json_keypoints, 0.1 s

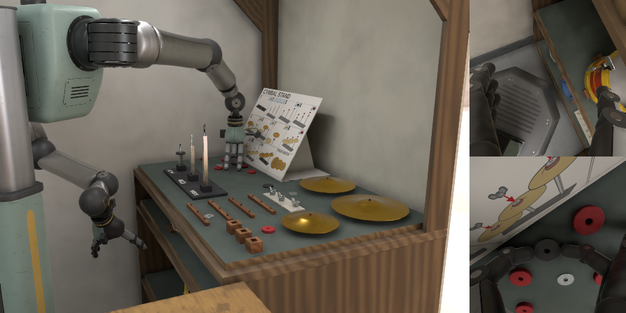R 689 -239 818, 0 0 -100, -94 -35 0, 30, tips 0 -26 129, 23 100 132, 0 22 130, -23 103 129. L 208 -81 650, 53 15 -83, 37 -93 6, 126, tips 0 76 145, 23 -74 147, 0 -74 147, -23 -74 147. Base. Camera -778 -996 1254, 86 45 -24, 46 -89 -1
{"right": {"points": [689.6, -238.3, 938.3, 712.8, -229.9, 818.3, 665.9, -247.6, 818.4], "thumb": [0.0, -25.6, 129.1], "index": [23.0, 100.0, 131.6], "middle": [0.0, 22.3, 130.5], "ring": [-23.0, 102.7, 129.1]}, "left": {"points": [143.5, -99.1, 749.7, 234.4, -148.5, 654.7, 180.9, -12.9, 645.3], "thumb": [0.0, 75.7, 144.9], "index": [23.0, -74.0, 146.6], "middle": [0.0, -74.0, 146.6], "ring": [-23.0, -74.0, 146.6]}, "base": [0.0, 0.0, 0.000]}

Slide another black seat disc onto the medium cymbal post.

{"right": {"points": [688.6, -238.9, 936.1, 703.5, -233.7, 816.0, 672.7, -245.3, 816.2], "thumb": [0.0, -23.1, 128.3], "index": [23.0, 99.0, 131.6], "middle": [0.0, 15.8, 128.7], "ring": [-23.0, 99.7, 132.1]}, "left": {"points": [143.3, -99.2, 749.8, 234.2, -148.7, 654.8, 180.8, -13.0, 645.3]}}
